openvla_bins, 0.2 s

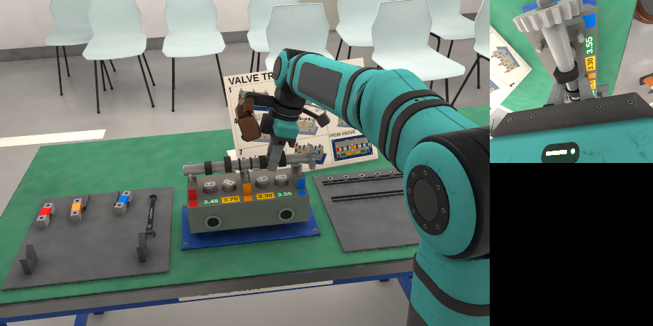R 61 -2 1041, -21 84 50, 10 52 -85, 24. Camera 1500, -5 -85 -53

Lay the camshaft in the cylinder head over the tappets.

128 128 128 128 128 128 0
